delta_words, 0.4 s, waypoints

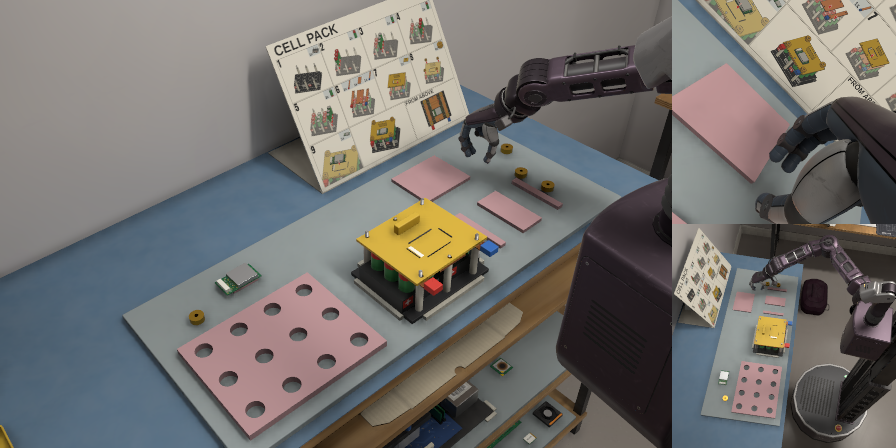R 236 761 1090, 1 100 -3, -68 3 73, 25, tips 12 20 104, 20 58 105, 5 58 105, -9 34 55, -18 32 50. Base. Camera 1708, -3 65 76, 100 4 0

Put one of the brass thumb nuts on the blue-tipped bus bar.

R right 80 down 40 away 112 tipaway 1 ccw 1 close 1t500500500i500500500m500500500r500500499l500500499 B500500500
